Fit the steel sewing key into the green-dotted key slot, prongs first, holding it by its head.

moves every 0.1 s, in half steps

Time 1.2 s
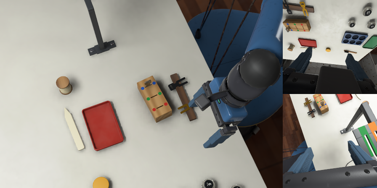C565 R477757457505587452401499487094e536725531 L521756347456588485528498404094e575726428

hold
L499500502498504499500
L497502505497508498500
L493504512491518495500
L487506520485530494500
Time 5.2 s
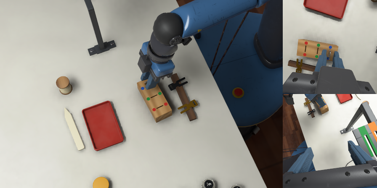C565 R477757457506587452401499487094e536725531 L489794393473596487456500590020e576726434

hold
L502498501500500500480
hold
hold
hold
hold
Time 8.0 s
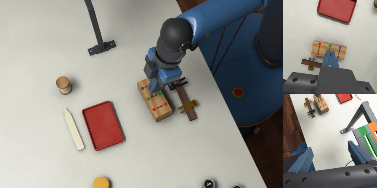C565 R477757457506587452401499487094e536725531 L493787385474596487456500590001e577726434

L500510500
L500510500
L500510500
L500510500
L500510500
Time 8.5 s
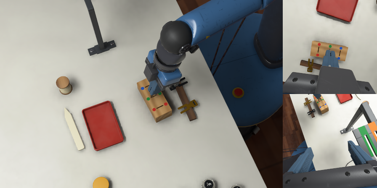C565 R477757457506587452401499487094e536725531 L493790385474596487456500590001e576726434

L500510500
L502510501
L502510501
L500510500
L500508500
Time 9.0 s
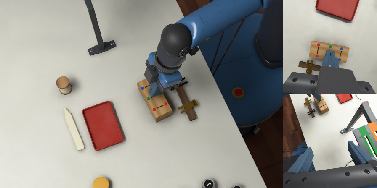C565 R477757457506587452401499487094e536725531 L493793385474596487456500590001e576726434

hold
hold
L500502500500500500513
hold
hold
hold
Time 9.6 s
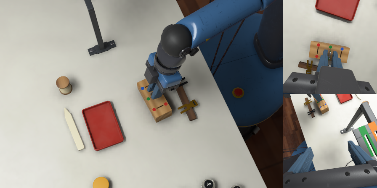C565 R477757457506587452401499487094e536725531 L493794385473595487456500590014e576726434

L500500500
hold
L502494501500500500526
L503484502
L505466503
L509444505
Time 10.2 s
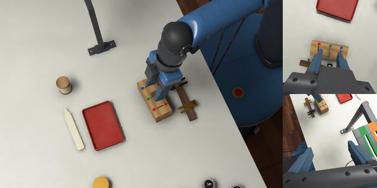C565 R477757457506587452401499487094e536725531 L493791385473595487456500590040e577726435

L512426507
L517418507
L515426506
L510448506
L505472503
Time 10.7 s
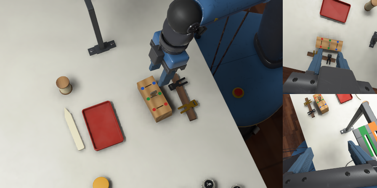C565 R477757457506587452401499486094e536725531 L497771387473595487456500590040e580726437

L502490501
hold
hold
hold
hold
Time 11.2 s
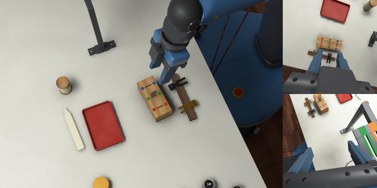C565 R477757457506587452401499487094e536725531 L497770387473595487456500590040e580726437

hold
hold
hold
hold
hold
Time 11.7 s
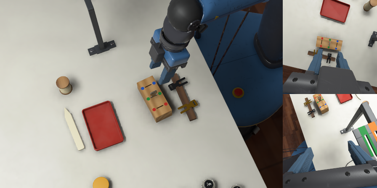C565 R477757457506587452401499487094e536725531 L497770387473595487456500590040e580726437

done
